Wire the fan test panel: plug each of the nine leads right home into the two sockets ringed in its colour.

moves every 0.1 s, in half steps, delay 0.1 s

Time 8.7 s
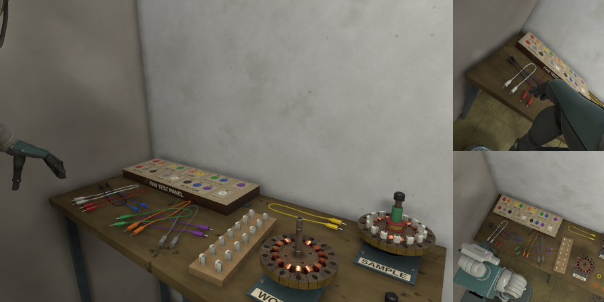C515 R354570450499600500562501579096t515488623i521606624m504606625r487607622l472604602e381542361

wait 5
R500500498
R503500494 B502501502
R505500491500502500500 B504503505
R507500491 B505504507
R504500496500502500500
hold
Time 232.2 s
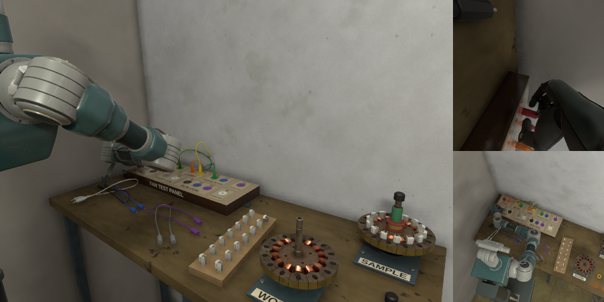C515 R401590545558552563428497569012t517529607i517567608m506544571r490541562l479539556e451549444

R498496498r500500502l500500502
R495496493i500499500r500500502
R487494487r500500502
R480486480r500500502l501500502
R476470477498500502500
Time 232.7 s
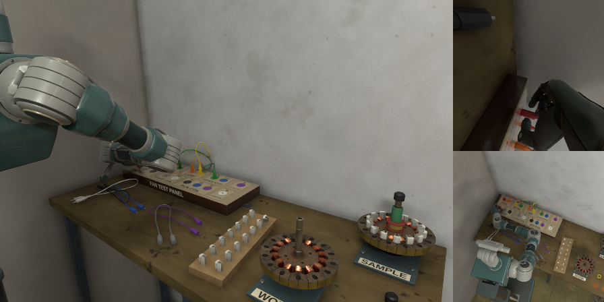C515 R398588543558552563428497569011t517529606i517566608m506543574r490541565l478539558e451549444

R482448480493500505500r500499501
R487428487489500509500r500499501e518462518
R493426491489500511500e518458520
R494442495491500509500
R496464496
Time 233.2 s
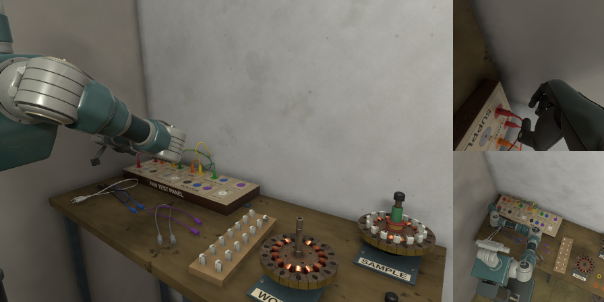C515 R395573539553561559428496569011t518529606i517566608m506543574r490540566l479539560e454542447

hold
R498496500500500500500
R498500500
hold
R498500496498498500500t499494501i499505500
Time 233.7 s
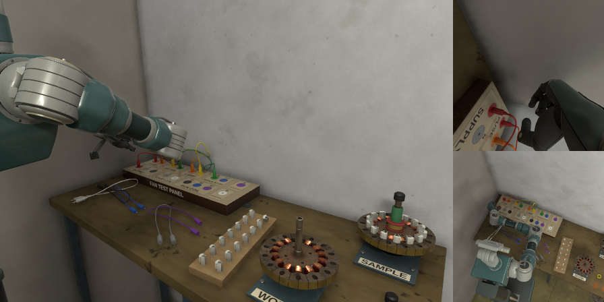C515 R395571539553562558428497569011t518529606i517566608m506543574r490540566l479539560e455541448

R501498490494494501500t499489502i499511500
R504498482488490503500t498487505i498515505
R509498475482484502500t497485510i498514510
R510500467476480501500i499510509
R512500461472476499500
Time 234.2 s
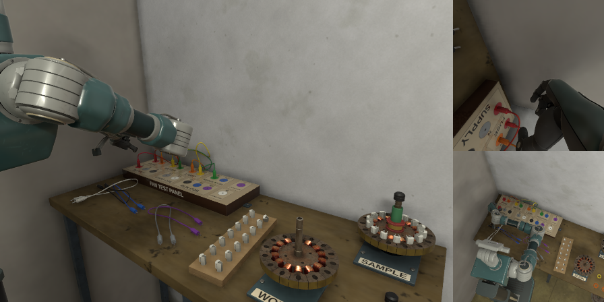C515 R396571534545570555420504560038t514510616i515584617m506543574r490540566l479539560e461537446

R511500459472476499500t499498501
R511500459470476499500t500499500
R511500459470476499500t501500500
R513500457470476499500
R511500453470478499500
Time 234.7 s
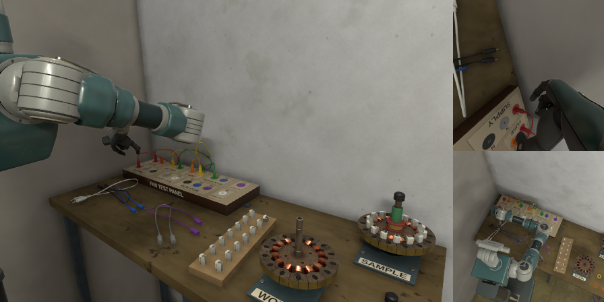C515 R399571522535583544409518538041t515508617i515586618m506543574r490540566l479539560e470528445

R511500453470478499500
R512500451470476499500
R514502451470476499500
R514502449470476499500
R514504449468478498500
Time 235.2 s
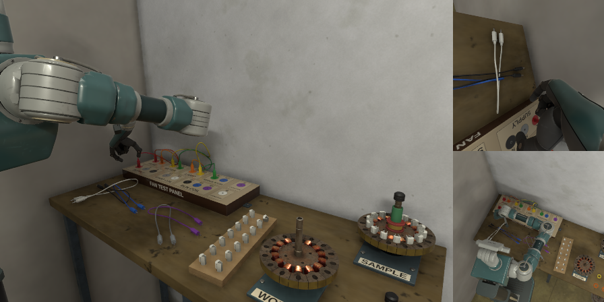C515 R403572509527592528404525511041t515509617i515586618m506543574r490540566l479539560e474523443

R514508449470478499500e504488500
R512512449470476499500e504494498
R512518447470476499500
R512522447470476499500
R514524449470476499500
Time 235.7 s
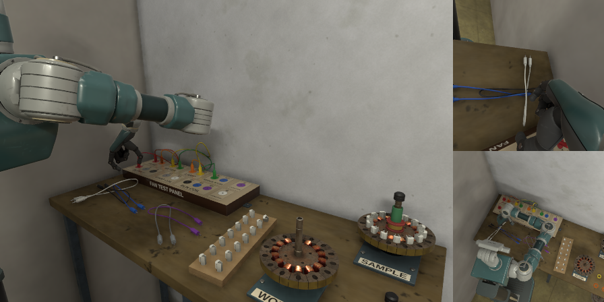C515 R407576494524597508405525482041t515509617i515586618m506543574r490540566l479539560e476523442

R514526449470476497500
R512528447470476497500
R512528449470476499500
R512528447470478499500
R512526449470478499500
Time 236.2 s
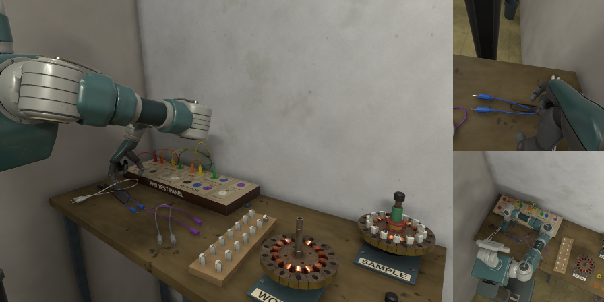C515 R411583480526596487412517456041t515509617i515586618m506543574r490540566l479539560e474527442

R512526449472476497500
R512528449472476497500
R511526453472476497500
R511528459472478497500
R505528470478482498500
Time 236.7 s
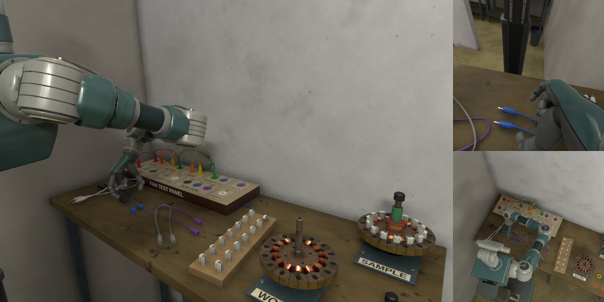C515 R415590466532590469424504435041t515509617i515586618m506543574r490540566l479539560e470533443

R502526484484488496500
R499518494490492497500
hold
hold
R498500498
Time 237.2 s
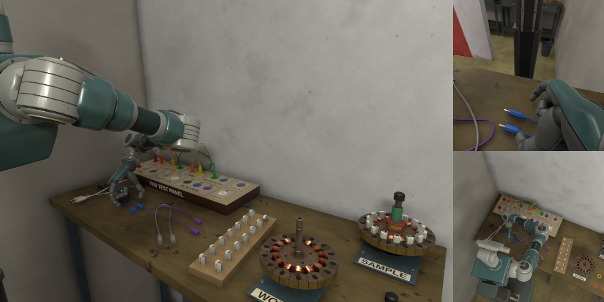C515 R415594464535586464429500430041t515509617i515586618m506543574r490540566l479539560e466535444

hold
R497500494498500502500
R497498488495500506500
R497498475491500509500e507504493
R496500463487500511500
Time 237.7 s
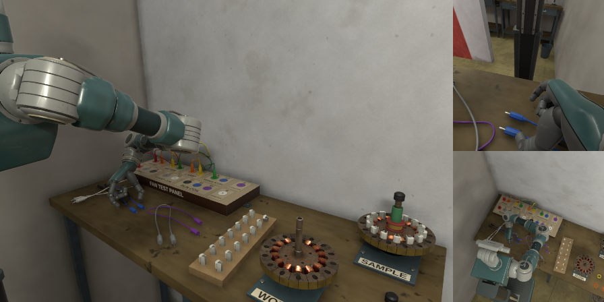C515 R415594461532586461429495430041t515509617i515586618m506543574r490540566l479539560e467536443

R496504463485500510500
R497514473489500509500
R499518490493500505500
R506520503
R514514516
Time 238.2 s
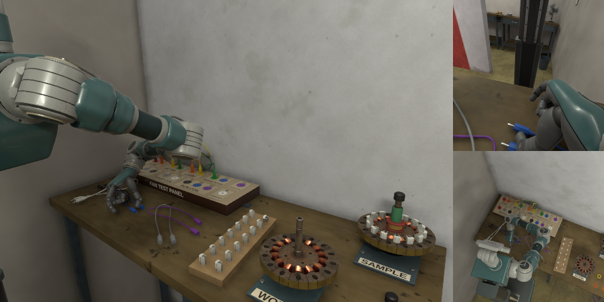C515 R415598456526585454430484431040t515509617i515586618m506543574r490540566l479539560e468540440

R521506525e497488512
R527502527t499498500e498474518
R525502527e496474518
R518500520t499497500
hold
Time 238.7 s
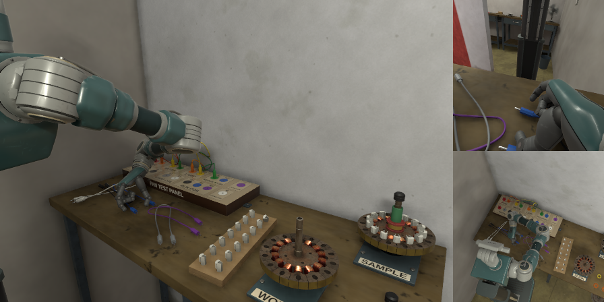C515 R421598462526585454430484431040t516509617i515586618m506543574r490540566l479539560e467535443

Rt498497500
hold
hold
hold
hold
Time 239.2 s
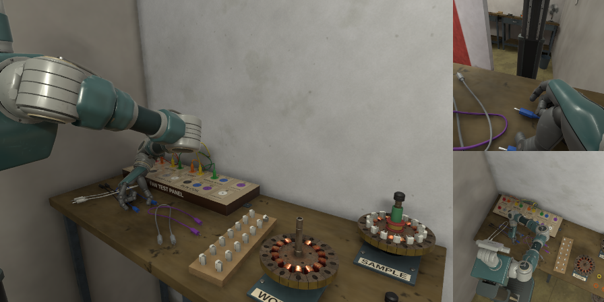C515 R422598463526585454430485431042t515508617i515586618m506543574r490540566l479539560e467535443

Rt498499500
Rt499504493i500495492
R498502498502500498500t501511489i501489489
R497502494505502494500t501512490i501489491
R497500492507502493500t502511495i502490496
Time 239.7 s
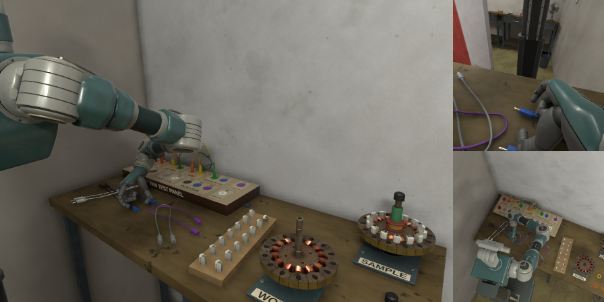C515 R422599462528585456429487431027t516517608i516576608m506543574r490540566l479539560e468535443

R495498491509502491500t501510498i501494499
R495498491509504491500t501508500i500495500
R495500491507504493500t500504500i500498500
R497500494507502493500t500499499i501495498m500500499r500500499l500500499
R496500496505502494500t500496500i500498500m500500501r500501500l500499500
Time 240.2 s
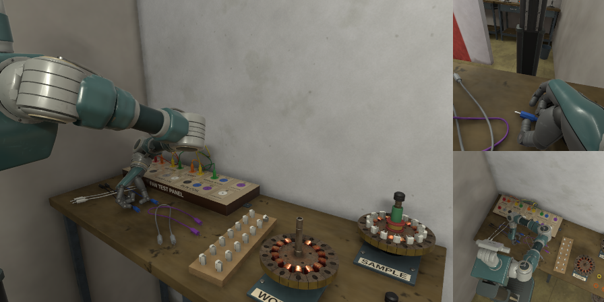C515 R421599461533586461427497432014t517527606i517568607m506543574r490540566l479539559e471533441

R496498496504502496500t500501500i500498500
R496500498t501508498i501492498m500500499r500500499l500500499
R498502500t500501500i500499500m500501500r499500500l500501500
R498506500t500503499i500497499
R496510498t500498501i499504502m500500501r500500501l500500501
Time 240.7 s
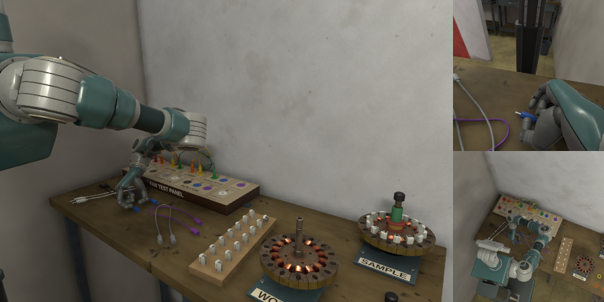C515 R422599460534586462426500433010t517529606i518563607m506544574r490540566l479539559e471533441

R496514498
R498514500
R498514500
R498510500
R498506500
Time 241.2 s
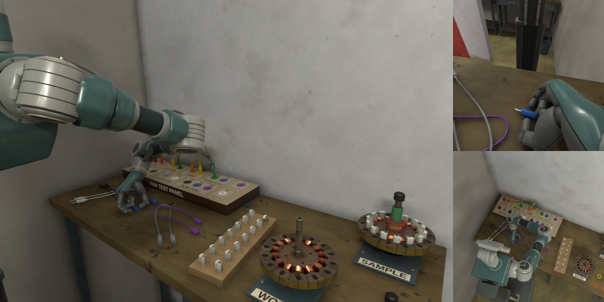C515 R421603460534586462426500432011t517528606i517566608m506543574r490540566l478539560e470535441

R498504500
R498504500500500498500
hold
Rt500499501
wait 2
R500508498t499499501
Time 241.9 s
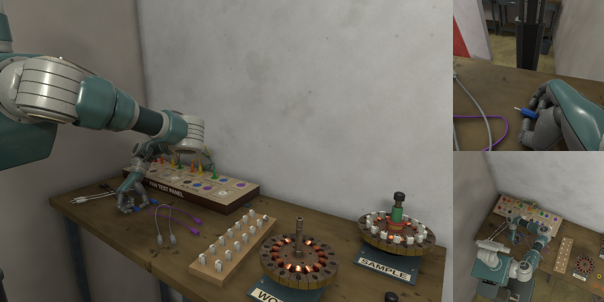C515 R421603460535586462426500432011t518528606i518566607m506543574r490540566l478539560e470535441

hold
R500510498
Rm499500501
hold
Ri499501501
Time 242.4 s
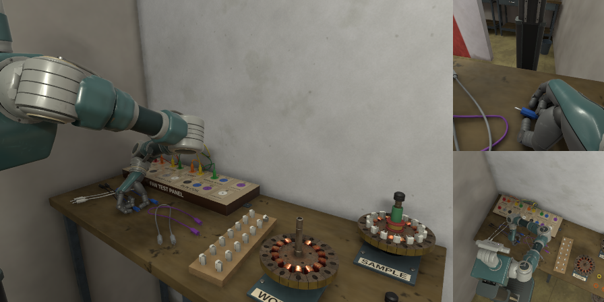C515 R421603460535586463426500432011t518528606i518566607m506543574r490540566l478539560e470535441

Rm500501501
R500508498t499504501i500496501
R500504498m501500500
hold
Rt499503500i500495500
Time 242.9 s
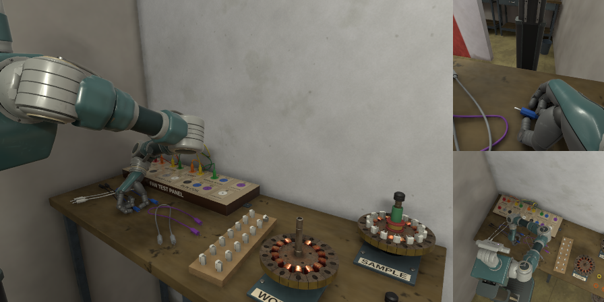C515 R421603460535586463426500432008t518531607i518563608m506544574r490540566l478539560e470535441

R498504498i500495500
Rt499502500
Rt499503500i500495500
Rt499498500
Rt499501499i500498499r500500499l501500499
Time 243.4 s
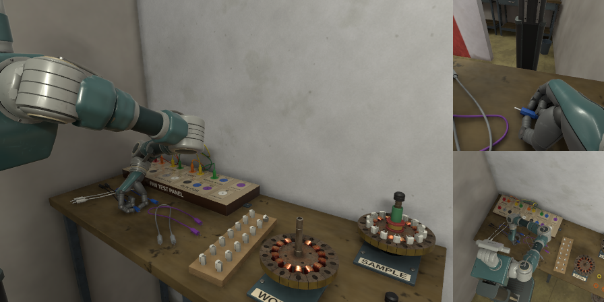C515 R421603460535586462426500432003t518533607i518558608m507543574r490540566l478539560e470535441

Rt500504498i501496498m500500497r500500497l501500497
hold
R498500498m500500497r500500497l501500497
R498492498m500500497r500500497l500500498
R498486498
